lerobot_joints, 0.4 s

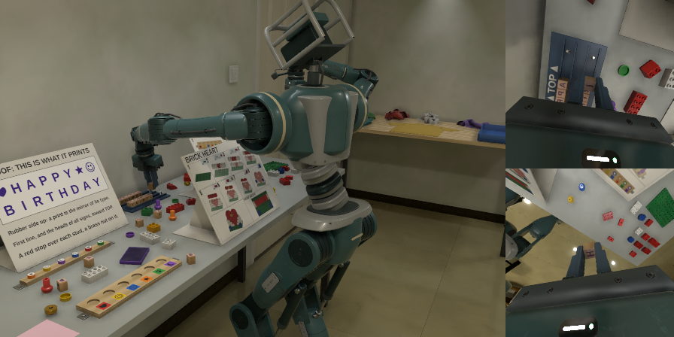R joints 128 71 -99 120 -65 106 -8, 338 -300 344, 1 1 -100, 87 -49 0, 19. L joints 82 28 -98 52 -76 67 -53, 618 199 72, 7 -25 -97, -96 -27 1, 19. Torso joints 370. Base. Camera -873 1230 633, 66 -70 -27, -73 -69 2
{"right_j1.pos": 128.3, "right_j2.pos": 70.8, "right_j3.pos": -99.2, "right_j4.pos": 120.1, "right_j5.pos": -65.0, "right_j6.pos": 106.1, "right_j7.pos": -8.2, "right_grip.pos": 17, "left_j1.pos": 81.8, "left_j2.pos": 27.7, "left_j3.pos": -97.6, "left_j4.pos": 52.1, "left_j5.pos": -76.3, "left_j6.pos": 67.4, "left_j7.pos": -53.2, "left_grip.pos": 17, "t1.pos": 370.0, "forward.pos": 0.0, "left.pos": 0.0, "turn_left.pos": 0.0}

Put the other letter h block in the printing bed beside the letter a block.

{"right_j1.pos": 128.3, "right_j2.pos": 70.8, "right_j3.pos": -99.2, "right_j4.pos": 120.1, "right_j5.pos": -65.0, "right_j6.pos": 106.1, "right_j7.pos": -8.3, "right_grip.pos": 9, "left_j1.pos": 81.3, "left_j2.pos": 27.0, "left_j3.pos": -97.6, "left_j4.pos": 51.4, "left_j5.pos": -76.5, "left_j6.pos": 66.8, "left_j7.pos": -53.5, "left_grip.pos": 9, "t1.pos": 370.0, "forward.pos": 0.0, "left.pos": 0.0, "turn_left.pos": 0.0}
